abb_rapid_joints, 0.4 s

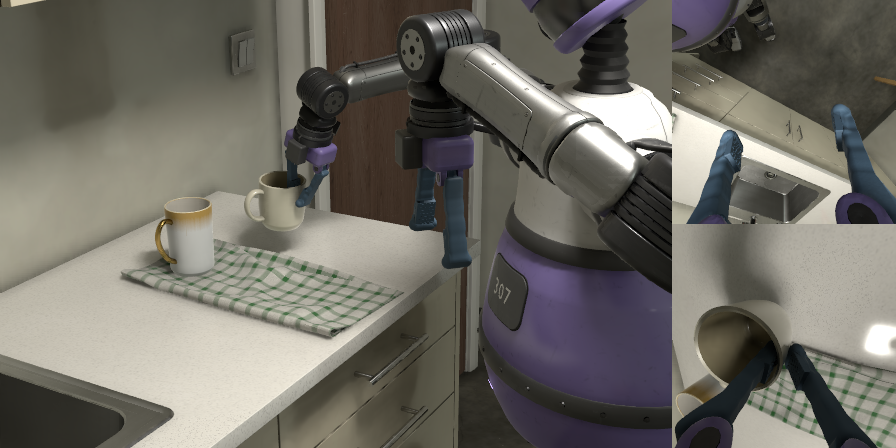R joints 78 103 -80 123 74 -83 -13, 342 -545 119, 18 -25 -95, -56 77 -31, 5. L joints 121 54 -83 119 -57 107 -108, 340 231 328, 0 0 -100, 0 100 0, 100. Torso joints 295. Camera 699 1293 763, -21 -91 -35, -97 23 -2
T_ROB_R: MoveAbsJ [77.9,102.6,-80.4,123.0,73.6,-82.5,-13.4], vmax, fine, tool0;
T_ROB_R: g_MoveTo 5.3;
T_ROB_L: MoveAbsJ [120.5,53.6,-82.9,119.3,-57.4,107.4,-108.0], vmax, fine, tool0;
T_ROB_L: g_MoveTo 100.0;
Set_torso [294.6];

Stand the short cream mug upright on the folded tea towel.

T_ROB_R: MoveAbsJ [76.4,90.0,-77.1,131.7,72.4,-92.0,8.2], vmax, fine, tool0;
T_ROB_R: g_MoveTo 0.0;
T_ROB_L: MoveAbsJ [120.5,53.7,-82.9,119.4,-57.4,107.3,-108.0], vmax, fine, tool0;
